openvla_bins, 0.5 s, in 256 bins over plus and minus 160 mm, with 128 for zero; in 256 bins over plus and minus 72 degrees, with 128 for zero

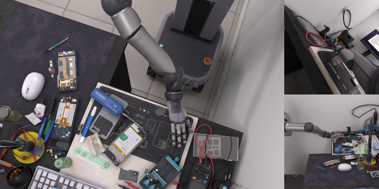R 131 118 911, 4 66 75, 6 75 -66, 24, tips 47 87 62, 23 118 85, 3 130 84, -15 122 82. Camera 912, -1 -24 -97

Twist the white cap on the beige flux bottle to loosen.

128 126 119 128 128 128 74 128 128 128 128 128 126 129 127 130 128 128 128
